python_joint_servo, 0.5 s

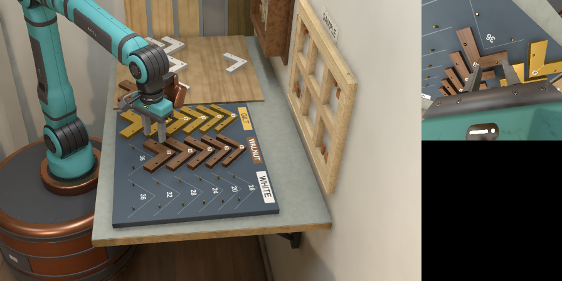R joints 58 -3 104 0 79 -97, 356 -479 78, 0 -1 -100, -62 78 -1, 46. Camera 254 -1600 946, 18 76 -62, 97 -23 0
arm.servo_j([1.018, -0.059, 1.807, -0.003, 1.385, -1.689])
arm.gripper.move(0.046)

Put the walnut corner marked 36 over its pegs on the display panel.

arm.servo_j([0.880, -0.270, 1.995, 0.003, 1.417, -1.553])
